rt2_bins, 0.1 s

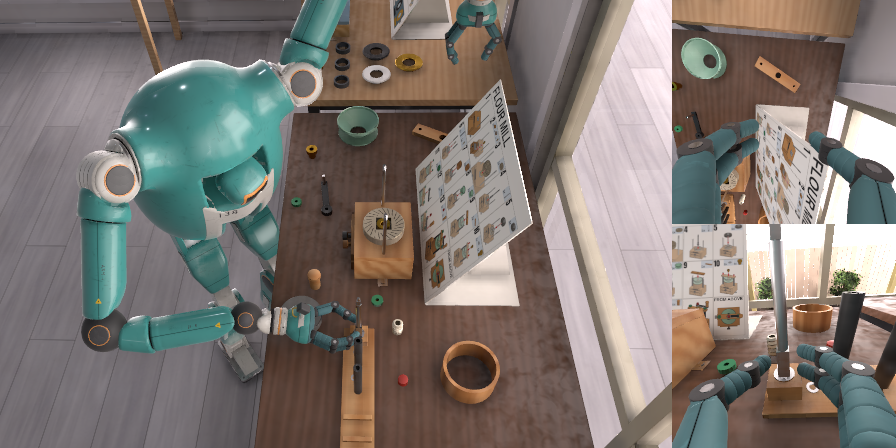R 529 22 57, 63 75 -17, 77 -64 0, 28, tips 0 -23 145, 12 22 147, -12 22 147. L 264 611 352, 1 1 -100, 63 78 1, 54, tips 0 36 145, 12 -35 146, -12 -35 147. Base. Camera 1019 -359 1221, -50 36 -79, 62 78 -3

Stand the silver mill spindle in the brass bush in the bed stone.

0 129 129 128 128 128 128 199 128 128 128 128 128 128 128 128 128 128 128 128 128 128 128 145 128 128 128 128 128 128 128 128 128 128 128 128
